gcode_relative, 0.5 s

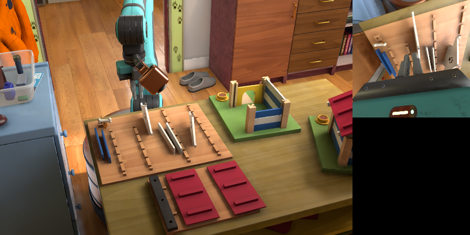R 443 -196 144, 0 2 -100, 20 98 2, 10. Camera 1525 -630 839, -73 39 -56, 47 88 -1

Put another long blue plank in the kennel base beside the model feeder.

G91 G1 X4.1 Y-106.6 Z-45.5 A-0.5 B-0.1 C1.0 S9.8
